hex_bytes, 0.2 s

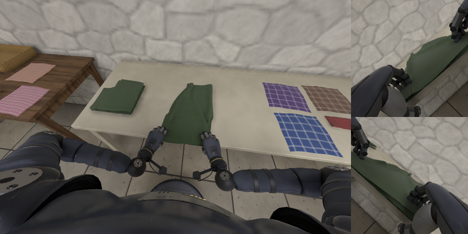R 146 597 251, -7 83 56, -10 -56 82, 56, tips 15 13 125, 21 84 126, 4 84 126, -13 81 122, -27 82 109. L -64 597 279, 22 83 52, -32 56 -76, 54, tips 15 -14 125, 21 -82 125, 4 -83 126, -12 -80 122, -28 -82 109. Base. Head 8 55. Camera 1394, 0 82 57, 100 0 0

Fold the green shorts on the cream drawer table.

80B7FA7EE7E47FE7FF7CC8008278008008008008007E08028007E68008007E480180980D7F08287EB80E84D8007E680080081880180081C80180081B80080081F7FF800800800800800
